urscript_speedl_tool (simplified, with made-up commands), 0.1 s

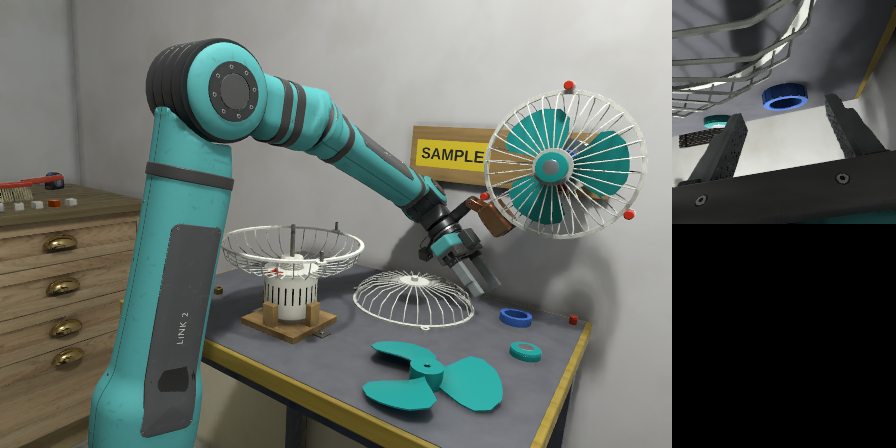R 313 284 856, 53 68 -51, 67 3 74, 72. Camera 1185, 1 20 98, 100 -6 0

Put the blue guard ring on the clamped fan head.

speedl(in_tool([0.000, 0.008, 0.068, 0.23, 0.07, 0.25]), a=5)
rq_move(87)
